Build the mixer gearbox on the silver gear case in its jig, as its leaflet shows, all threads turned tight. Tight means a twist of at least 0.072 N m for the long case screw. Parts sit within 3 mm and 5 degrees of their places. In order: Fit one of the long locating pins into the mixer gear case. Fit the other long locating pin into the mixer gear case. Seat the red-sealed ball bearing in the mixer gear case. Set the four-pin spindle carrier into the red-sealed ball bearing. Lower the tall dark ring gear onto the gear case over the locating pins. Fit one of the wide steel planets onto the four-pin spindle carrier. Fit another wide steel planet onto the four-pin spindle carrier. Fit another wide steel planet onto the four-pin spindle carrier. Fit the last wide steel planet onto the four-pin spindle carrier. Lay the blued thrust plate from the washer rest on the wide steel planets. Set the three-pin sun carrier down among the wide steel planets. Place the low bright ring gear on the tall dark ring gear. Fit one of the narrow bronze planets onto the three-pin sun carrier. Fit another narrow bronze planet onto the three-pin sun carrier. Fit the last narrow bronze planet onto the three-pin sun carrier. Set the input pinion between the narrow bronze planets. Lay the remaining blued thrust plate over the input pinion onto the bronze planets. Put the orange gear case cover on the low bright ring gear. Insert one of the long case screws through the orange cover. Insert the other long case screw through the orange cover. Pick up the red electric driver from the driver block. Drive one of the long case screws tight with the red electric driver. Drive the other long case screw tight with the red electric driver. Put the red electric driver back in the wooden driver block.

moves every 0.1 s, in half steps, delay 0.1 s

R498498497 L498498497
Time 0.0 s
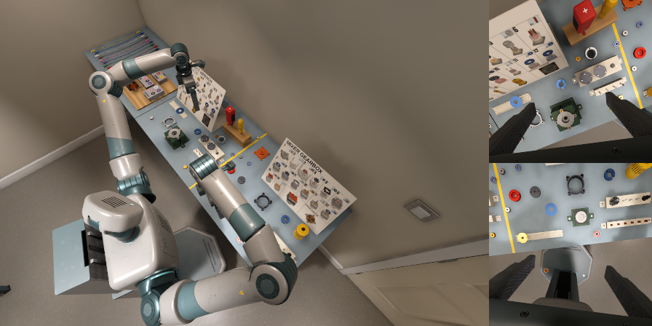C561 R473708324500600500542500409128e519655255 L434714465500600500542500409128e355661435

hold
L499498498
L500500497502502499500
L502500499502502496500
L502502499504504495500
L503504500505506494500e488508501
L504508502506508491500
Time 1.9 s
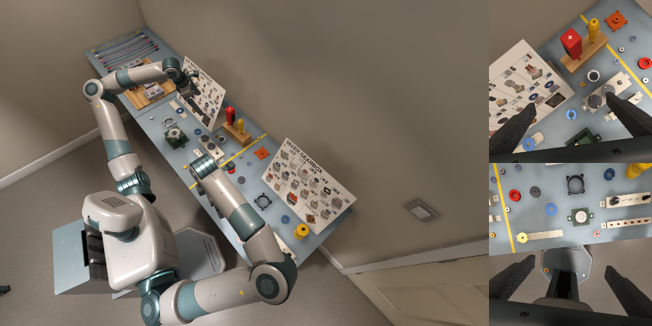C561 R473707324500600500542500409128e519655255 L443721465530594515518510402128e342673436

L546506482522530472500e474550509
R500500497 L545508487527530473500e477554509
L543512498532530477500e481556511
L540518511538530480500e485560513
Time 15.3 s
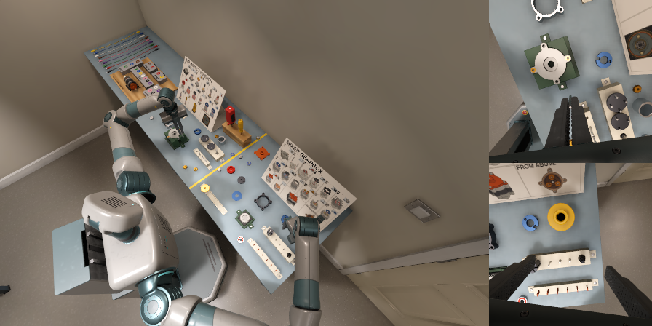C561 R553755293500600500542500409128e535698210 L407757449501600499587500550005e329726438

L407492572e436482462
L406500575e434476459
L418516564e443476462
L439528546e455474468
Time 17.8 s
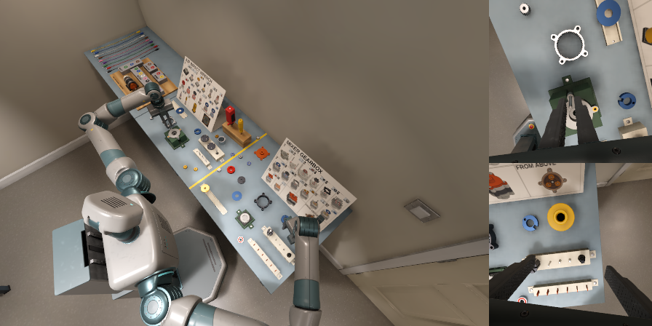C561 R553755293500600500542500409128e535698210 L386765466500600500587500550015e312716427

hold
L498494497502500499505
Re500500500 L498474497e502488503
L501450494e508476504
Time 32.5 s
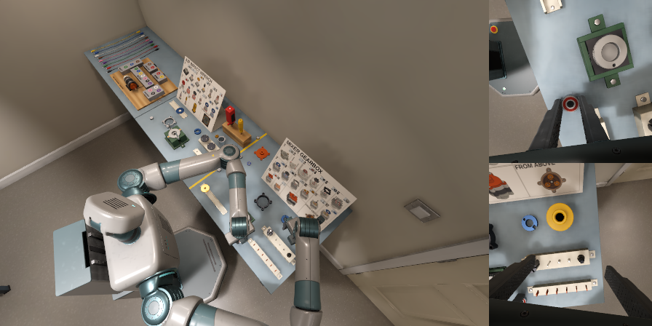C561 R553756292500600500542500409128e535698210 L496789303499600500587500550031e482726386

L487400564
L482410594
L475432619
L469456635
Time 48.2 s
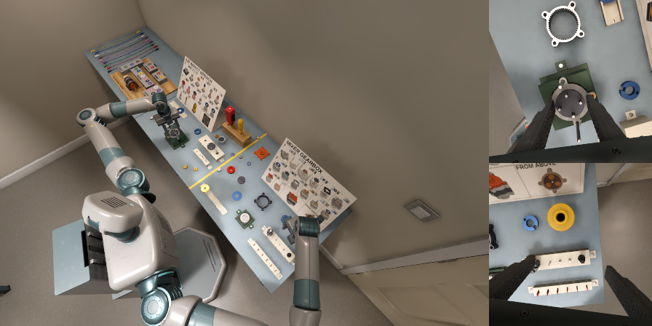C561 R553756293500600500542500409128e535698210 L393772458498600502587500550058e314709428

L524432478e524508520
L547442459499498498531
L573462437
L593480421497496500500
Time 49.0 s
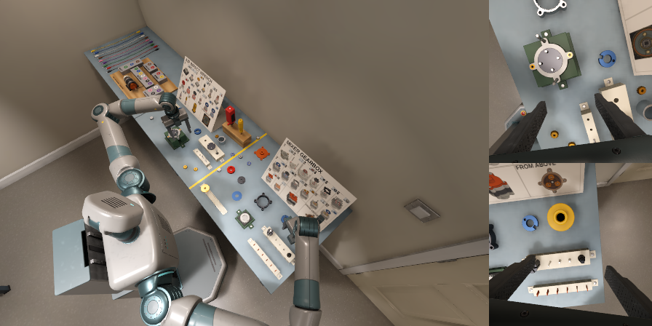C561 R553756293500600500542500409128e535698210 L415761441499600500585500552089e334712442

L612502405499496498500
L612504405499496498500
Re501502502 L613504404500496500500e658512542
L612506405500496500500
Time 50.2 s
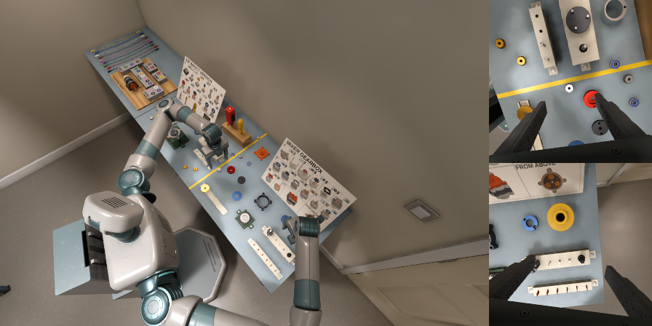C561 R553756293500600500542500409128e535698210 L467766398499600500581501558089e404718451

L610508406500496497500e642478447
L610512406502496499500e637486441
L610512406499496498500
L610512406499496498500
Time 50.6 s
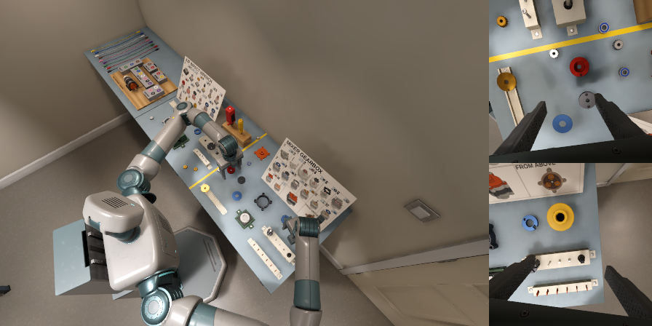C561 R553756293500600500542500409128e535698210 L486767383499600500580500560089e428715443

L611512408500496497500
L611512408500496497500
L610512406500496497500
L606520411499496498500
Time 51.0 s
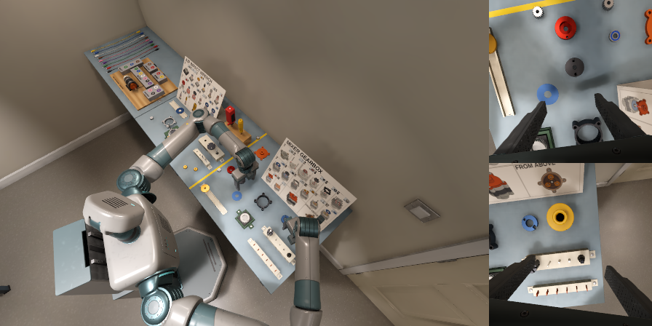C561 R553756293500600500542500409128e535698210 L506770367499600500578500562089e453716427

L598534417499496498500
L581548432
L558558451500498497500
L535550473
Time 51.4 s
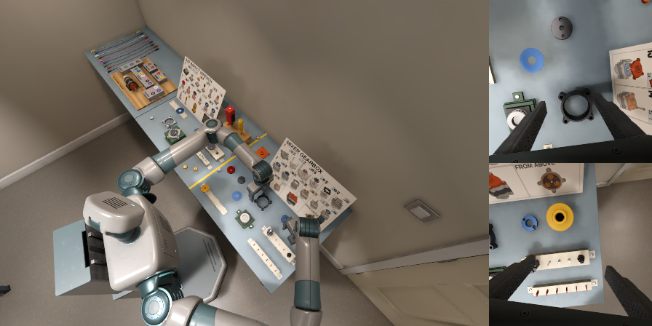C561 R553756292500600500542500409128e535698210 L521775355499600500577501564089e463718416

L516532488
hold
L500504500
hold
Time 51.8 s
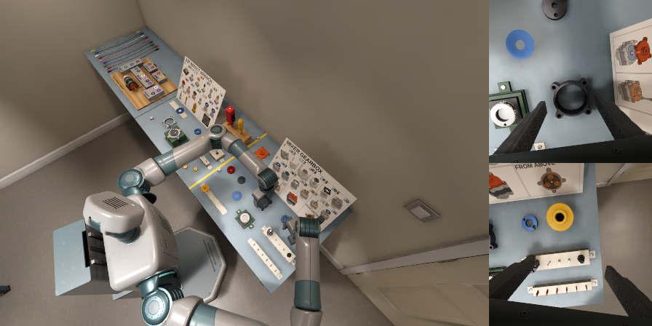C561 R553756293500600500542500409128e535698210 L525781351500600500577500564089e467722412

hold
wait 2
L497498502
L495498504
hold
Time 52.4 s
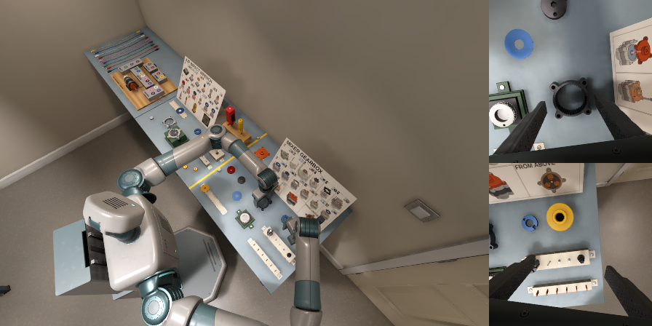C561 R553756292500600500542500409128e535698210 L526781351500600500577500564089e467722412

hold
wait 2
L498506501
L498516501
L500528503
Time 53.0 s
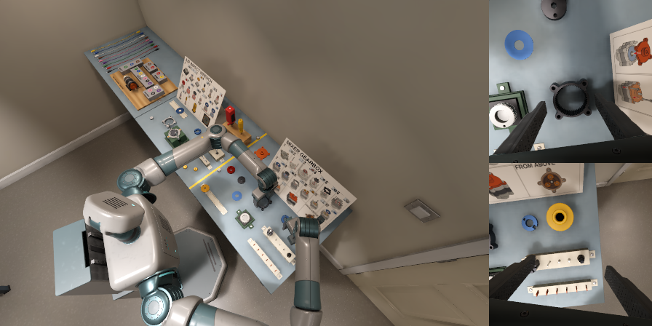C561 R553756292500600500542500409128e535698210 L525782352500600500577500564089e466722413

L500536503
L498536501
L498528501
L497516500
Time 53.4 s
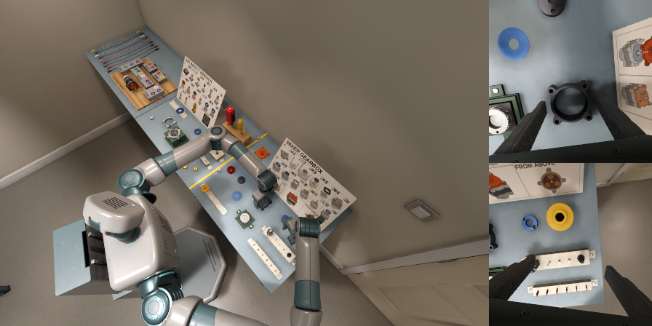C561 R553756292500600500542500409128e535698210 L526788352500600500577500564089e466726412

hold
hold
L498500501
L498500501500500500460
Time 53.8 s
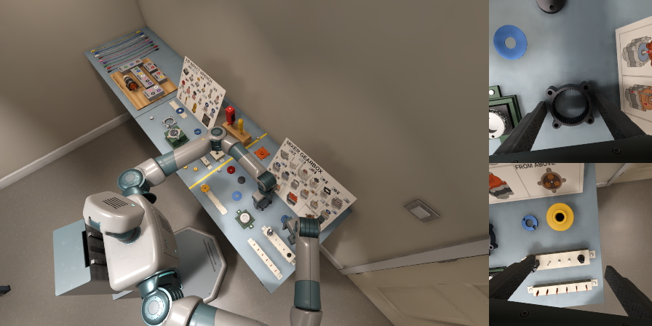C561 R553756292500600500542500409128e535698210 L526789352500600500577500564089e466726413

L498498501500500500460
L497498500500500500460
L497498500500500500490
L497498500500500500490
L497498500500500500490
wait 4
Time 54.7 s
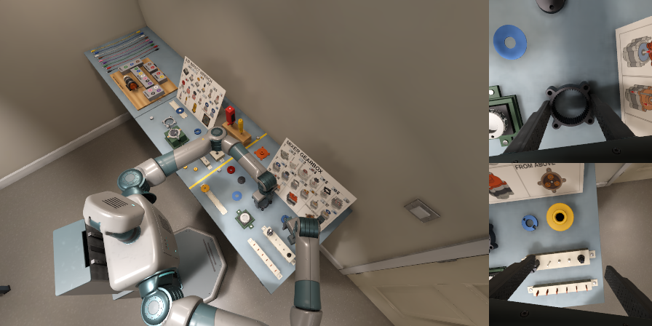C561 R553756292500600500542500409128e535698210 L526789352500600500577500564072e466726412

L495474504
L489446508500498500500
L474414521500494500500
L452396537500492500500
L429404556500488500500
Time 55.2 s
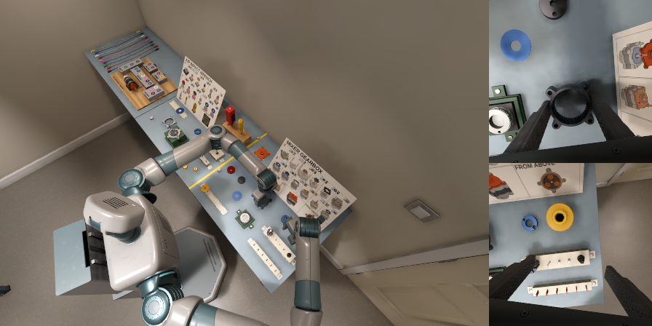C561 R554756292500600500542500409128e535698210 L524783353500600500576500565072e465723414

L411422571500486500500
L396448582500484500500e414474586
L389464589500482500500e401484588
L385474590498480501500e390490587
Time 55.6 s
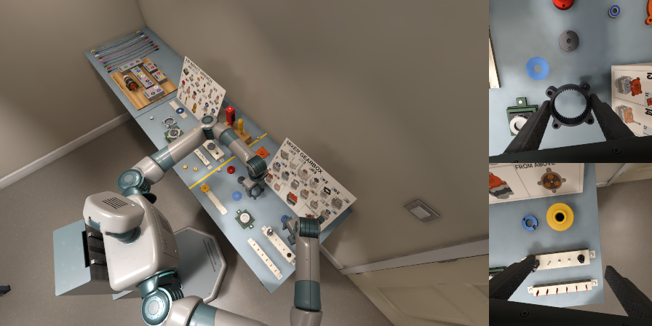C561 R553756292500600500542500409128e535698210 L512770363501600500571499570072e455716425

L383478591500480503500e385494583
L383480591500480503500e378494578
L385480590501482502500e377494569
L385480590501480502500e371494563
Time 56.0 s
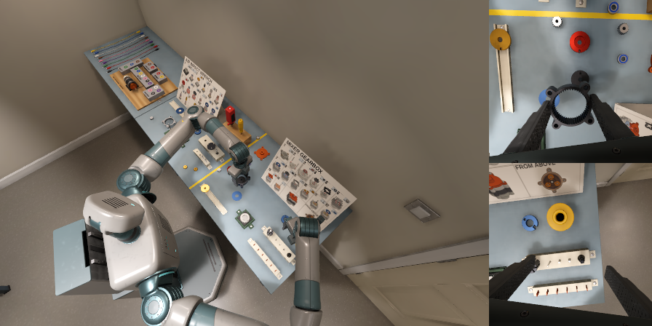C561 R553756293500600500542500409128e535698210 L492766379501600500562500578072e432714441

L385480590501480502500e364494558
L385480590501480502500e357490551
L385478590501482502500
L385480590500482500500
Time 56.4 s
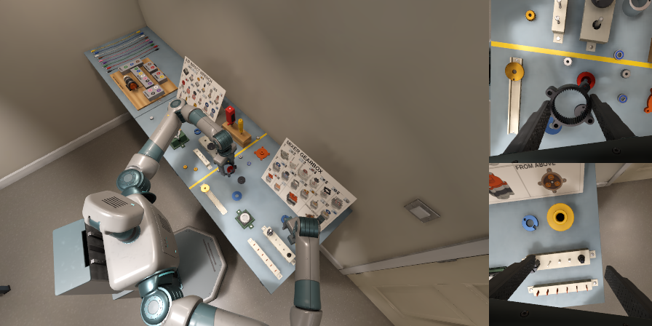C561 R553755293500600500542500409128e535697210 L476764392501600500555500584072e415713448

L385478590500482500500
L384480589498480501500
L385480587501480502500
L385480587501480502500
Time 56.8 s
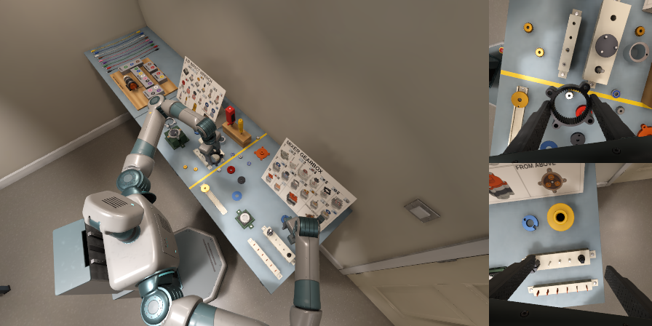C561 R553756293500600500542500409128e535698210 L458761406501600500546500589072e389712453

L387478586501480502500
L388478588501482502500
L388478588501482502500
L387480589501482502500
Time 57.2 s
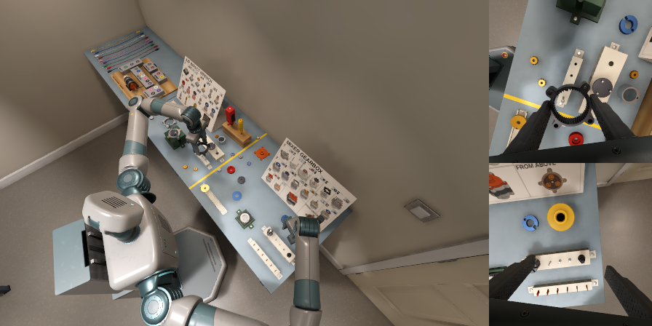C561 R553755293500600500542500409128e535698210 L437758423500600500535500594072e357712450

L385480587500480500500
L385482587500480500500
L387482586500480500500e387506453
L388482588501482502500
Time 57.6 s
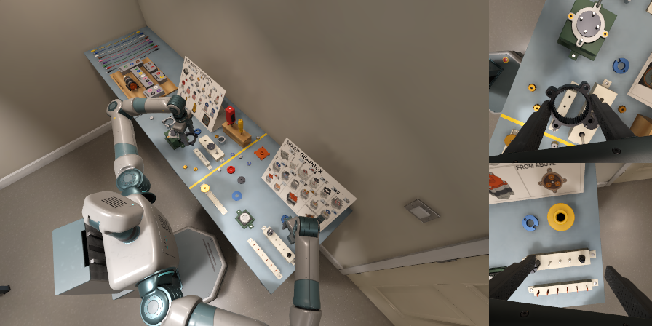C561 R553755293500600500542500409128e535698210 L419755437501600499524501597072e335712442

L390484587501482502500
L392490583501482502500
L402498576503482500500e427482449
L422512559503486500500e438472456
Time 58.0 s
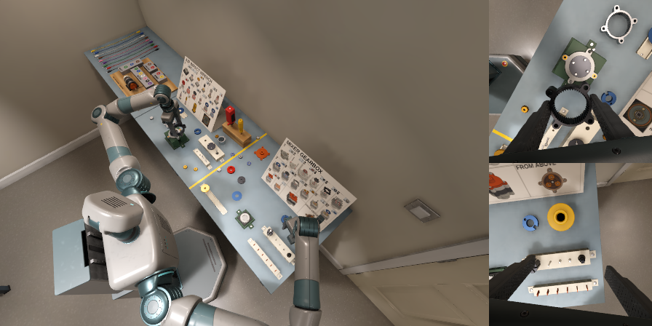C561 R553756293500600500542500409128e535698210 L404754450500600499516501599072e324713436

L445524540
L471522521
hold
hold
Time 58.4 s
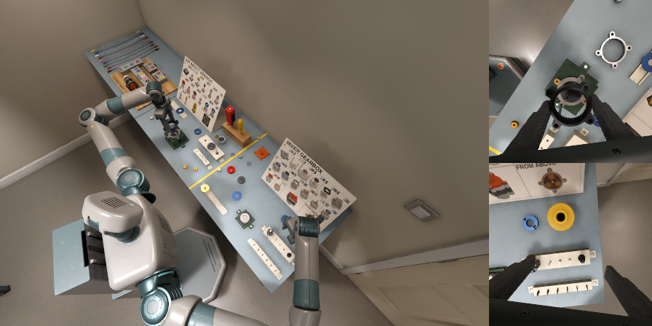C561 R553755293500600500542500409128e535698210 L393757458500600500510500600072e315710429

L498498497500498500500
L498496497
hold
L498498497
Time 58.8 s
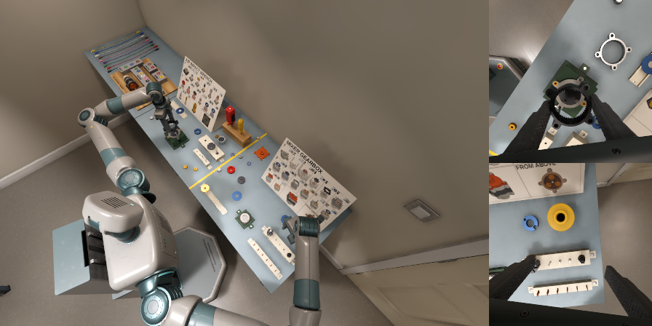C561 R553756293500600500542500409128e535698210 L393758458500600500509500600072e315710429

L499500496
L499506496
L499514496
L499522496
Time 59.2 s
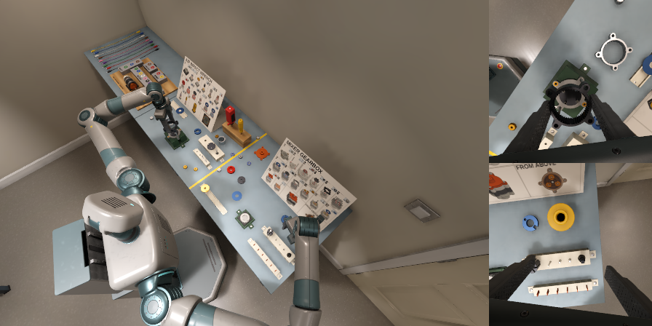C561 R553755293500600500542500409128e535698210 L393759458500600500509500600072e315710429

L499528496
L498532497
L499536498
L499536498
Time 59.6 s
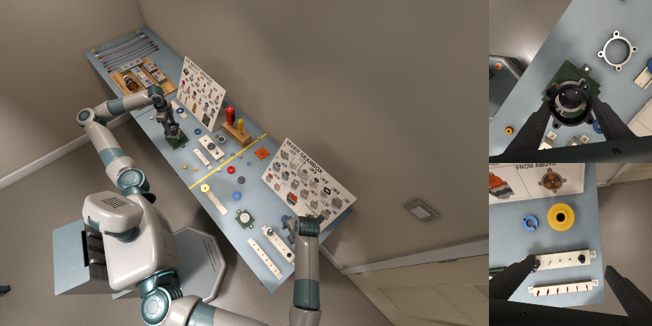C561 R553755293500600500542500409128e535698210 L392764458500600500509500600072e314709428

L500538497
L500532497
L498524497
L499514496
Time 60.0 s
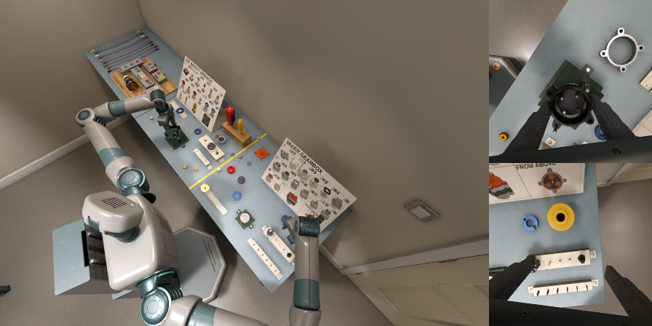C561 R553755293500600500542500409128e535698210 L393771458500600500509500600072e313709428

hold
hold
hold
L499496498
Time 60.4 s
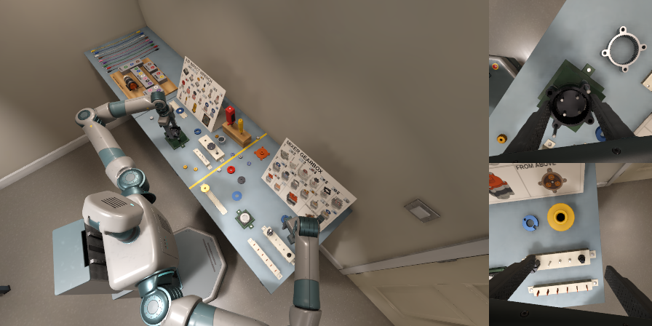C561 R553755293500600500542500409128e535698210 L393772458500600500509500600072e313709428

hold
L499498498500500500510
L499498498500500500508
hold
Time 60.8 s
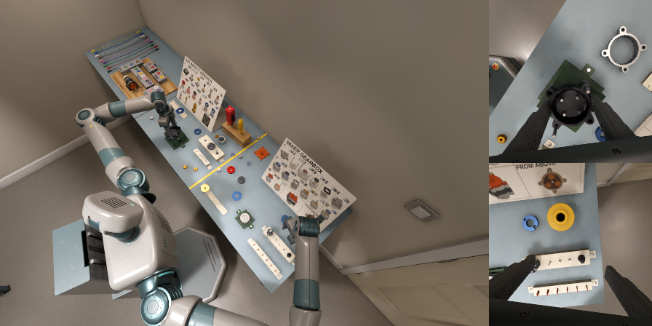C561 R553755293500600500542500409128e535698210 L393772458500600500509500600082e313709428

hold
L499484496
L499460496
L497430500e507506507
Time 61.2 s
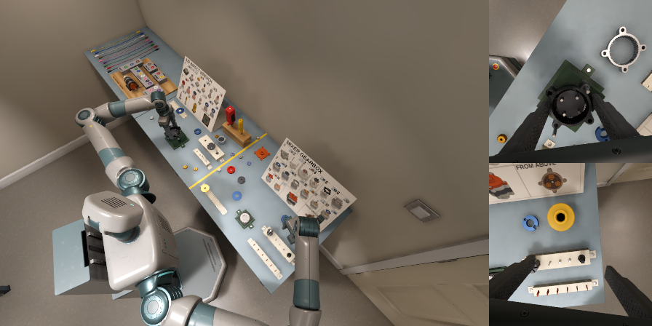C561 R553756293500600500542500409128e535698210 L393771458500600500509500600080e313709428

L492406503e513508511
L479410515e505496504
L461436531500502500500e491482491
L436474551500504500460e476476478
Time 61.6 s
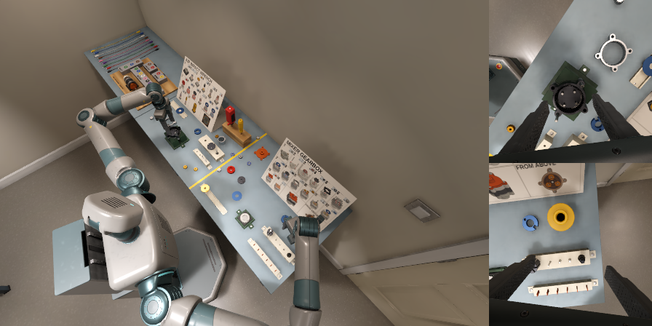C561 R553756293500600500542500409128e535698210 L390757460500600500509500600080e313708428

L417504570500504500460e470482472
L402524583501504502468e469488471
L395536588501506502500e470498472
L392542590
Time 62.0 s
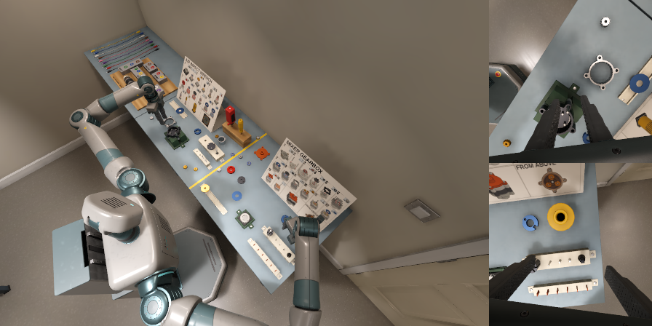C561 R553755293500600500542500409128e535698210 L378759471500600499511501599038e309706424

L394544589503506500500
L392546590503506500500
L392548590e500504500
L397556586501506502500e505514506
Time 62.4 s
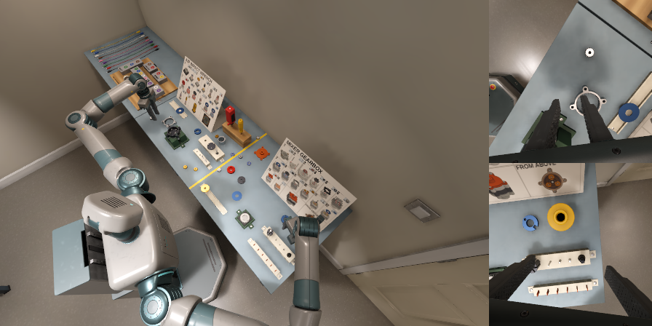C561 R553755293500600500542500409128e535698210 L361766485500600499514501599038e306706421

L405568581
L425576567503504500500
L443578548
L464560528
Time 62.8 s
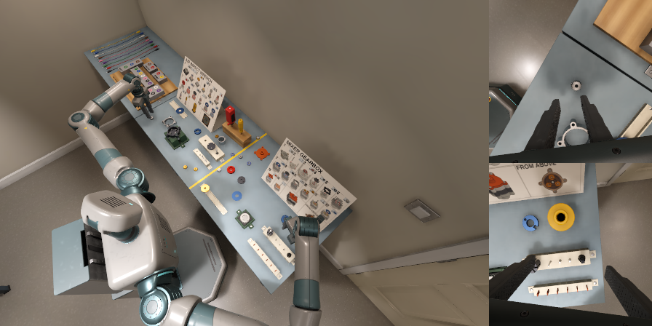C561 R553755293500600500542500409128e535697210 L346779499501600499517501599038e307708423

hold
L492514503
hold
hold
